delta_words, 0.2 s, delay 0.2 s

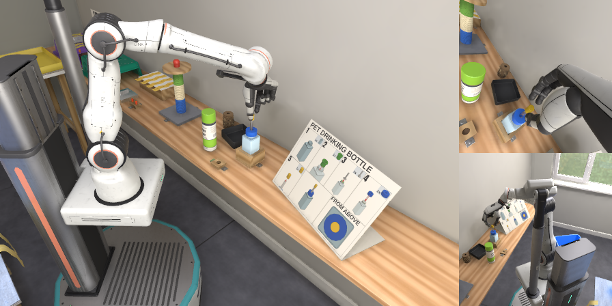R 88 606 1062, -1 100 8, 27 -7 96, 32, tips 21 40 176, 34 93 178, 9 93 178, -14 57 91, -30 55 83. Base. Camera 838, 0 60 80, 100 0 0

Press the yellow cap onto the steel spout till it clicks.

R left 29 up 49 near 29 tipaway 0 open 27t500486500i500514500m500514500r500500503l500500501 B500500500
